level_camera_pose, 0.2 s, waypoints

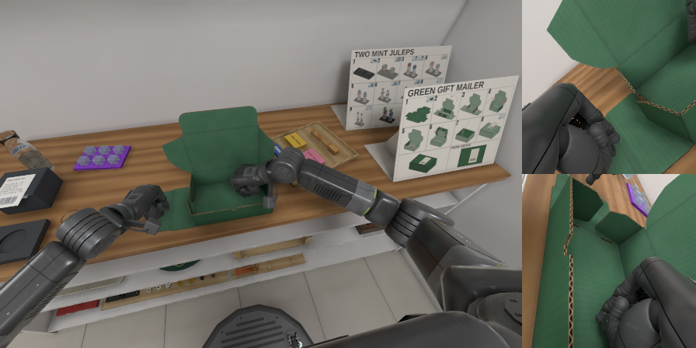R -55 570 394, -11 99 12, -96 -14 25, 0, tips 21 44 80, 19 38 121, 6 43 75, -10 41 66, -22 39 60. L -265 528 314, 12 96 24, -3 25 -97, 0, tips 21 -44 80, 17 -48 125, 6 -43 75, -10 -40 66, -22 -39 60. Base. Head -12 48. Camera 1384, 1 77 64, 100 -1 0
R486642348489599512404486525000t500500500i500500500m500500500r500500500l500500500 L434632329512596524497525403000t500500500i500500500m500500500r500500500l500500500 B500500500 E500500

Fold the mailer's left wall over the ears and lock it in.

R487645348489599512404487526000i498506502r500500501 L431633325509596527500527404000t500501501
